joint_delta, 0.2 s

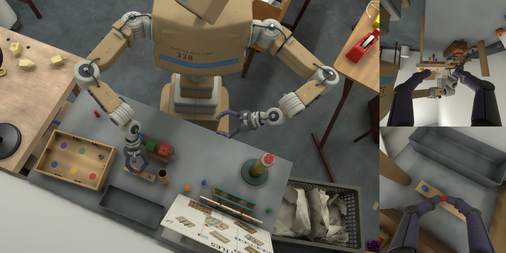R joints 97 35 -104 90 -53 -20 -139, 578 -239 850, 56 9 -82, 17 -98 0, 7, tips 0 -10 145, 0 13 146. L joints 84 52 -74 109 -47 27 -21, 394 99 981, -1 -86 -52, 100 -1 0, 48, tips 0 32 146, 0 -32 146. Torso joints 421. Base. Camera 845 -23 2100, -36 0 -93, -5 100 2

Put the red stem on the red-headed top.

R534507515522463523509493t500513494i500480491 L500500500500500500500501t500501500i500500500 B500500500
